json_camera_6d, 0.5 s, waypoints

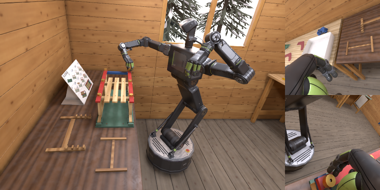R -129 -256 1707, -8 87 48, 71 39 -59, 30, tips 15 24 124, 24 69 125, 6 70 125, -10 40 66, -21 39 59. L 275 -116 977, -8 88 47, 77 -25 59, 33, tips 16 -23 124, 24 -71 126, 7 -71 125, -10 -40 66, -21 -39 60. Base. Camera 831, 7 -87 -48
{"right": {"position": [-0.129, -0.256, 1.707], "rotation": [0.704, -0.294, 0.646, 0.706, 0.389, -0.592], "gripper": 0.030, "thumb": [0.015, 0.024, 0.124], "index": [0.024, 0.069, 0.125], "middle": [0.006, 0.070, 0.125], "ring": [-0.010, 0.040, 0.066], "little": [-0.021, 0.039, 0.059]}, "left": {"position": [0.275, -0.116, 0.977], "rotation": [-0.634, -0.411, 0.656, 0.770, -0.250, 0.587], "gripper": 0.033, "thumb": [0.016, -0.023, 0.124], "index": [0.024, -0.071, 0.126], "middle": [0.007, -0.071, 0.125], "ring": [-0.010, -0.040, 0.066], "little": [-0.021, -0.039, 0.060]}, "base": [0.000, 0.000, 0.000]}

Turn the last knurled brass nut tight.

{"right": {"position": [-0.131, -0.256, 1.706], "rotation": [-0.361, -0.477, 0.801, 0.930, -0.120, 0.347], "gripper": 0.021, "thumb": [0.015, 0.028, 0.124], "index": [0.024, 0.064, 0.125], "middle": [0.006, 0.065, 0.125], "ring": [-0.010, 0.040, 0.066], "little": [-0.021, 0.039, 0.059]}, "left": {"position": [0.275, -0.115, 0.977], "rotation": [-0.634, -0.411, 0.656, 0.770, -0.250, 0.587], "gripper": 0.033, "thumb": [0.016, -0.023, 0.125], "index": [0.024, -0.071, 0.125], "middle": [0.006, -0.071, 0.126], "ring": [-0.010, -0.041, 0.065], "little": [-0.021, -0.039, 0.059]}, "base": [0.000, 0.000, 0.000]}
